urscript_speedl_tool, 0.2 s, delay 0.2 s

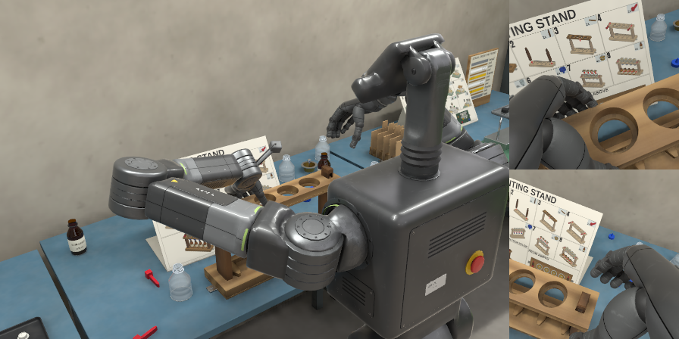R 212 564 1276, -35 91 -23, -55 0 84, 73, tips 15 3 124, 21 90 126, 4 91 125, -12 91 121, -28 92 108. L -21 693 1179, 36 90 23, 52 1 -85, 73, tips 16 0 124, 21 -88 125, 4 -88 126, -13 -88 122, -27 -91 109. Base. Camera 910, -2 45 89, 100 4 0

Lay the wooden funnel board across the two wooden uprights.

speedl(in_tool([0.000, 0.000, 0.000, 0.00, 0.00, 0.00]), a=5) # right
rq_move(73) # right
set_thumb([0.002, -0.049, -0.002]) # right
set_index([-0.018, 0.049, -0.005]) # right
set_middle([0.007, -0.164, -0.126]) # right
set_ring([0.002, -0.175, -0.095]) # right
set_little([0.020, -0.147, -0.011]) # right
speedl(in_tool([0.000, 0.000, 0.000, 0.00, 0.00, 0.00]), a=5) # left
rq_move(99) # left
set_thumb([0.000, 0.000, 0.000]) # left
set_index([0.000, 0.000, 0.000]) # left
set_middle([0.000, 0.000, 0.000]) # left
set_ring([0.000, 0.000, 0.000]) # left
set_little([0.000, 0.000, 0.000]) # left
set_base([0.000, 0.000, 0.00])
